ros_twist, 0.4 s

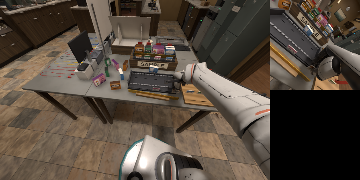R 513 89 78, 5 -18 -98, 96 29 0, 0, tips 21 56 176, 34 75 178, 9 77 178, -15 61 79, -31 60 73. Base. Camera 10 188 582, 58 26 -77, 41 -91 0

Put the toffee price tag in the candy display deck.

twist: {linear: {x: -0.040, y: 0.232, z: 0.004}, angular: {x: -0.05, y: 0.01, z: -0.01}}
gripper: {position: 0.000}
thumb: {thumb_x: 0.000, thumb_y: 0.000, thumb_z: 0.000}
index: {index_x: 0.000, index_y: 0.000, index_z: 0.000}
middle: {middle_x: 0.000, middle_y: 0.000, middle_z: 0.000}
ring: {ring_x: 0.000, ring_y: 0.000, ring_z: 0.000}
little: {little_x: 0.000, little_y: 0.000, little_z: 0.000}
cmd_vel: {linear: {x: 0.000, y: 0.000}, angular: {z: 0.000}}
